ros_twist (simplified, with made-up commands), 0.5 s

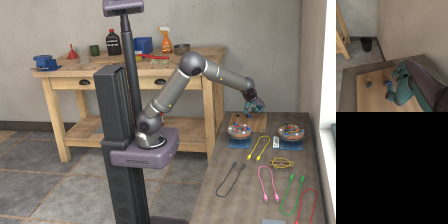R 464 354 29, -30 15 -94, 63 77 -7, 11, tips 17 28 107, 17 65 108, 6 44 74, -10 40 66, -22 39 59. Base. Camera 662 -1427 829, -31 87 -39, 95 29 -10

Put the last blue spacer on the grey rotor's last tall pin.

twist: {linear: {x: -0.002, y: 0.000, z: -0.009}, angular: {x: 0.08, y: 0.17, z: -0.06}}
gripper: {position: 0.011}
thumb: {thumb_x: 0.000, thumb_y: 0.000, thumb_z: 0.000}
index: {index_x: 0.000, index_y: 0.000, index_z: 0.000}
middle: {middle_x: 0.000, middle_y: 0.000, middle_z: 0.000}
ring: {ring_x: 0.000, ring_y: 0.000, ring_z: 0.000}
little: {little_x: 0.000, little_y: 0.000, little_z: 0.000}
cmd_vel: {linear: {x: 0.000, y: 0.000}, angular: {z: 0.000}}
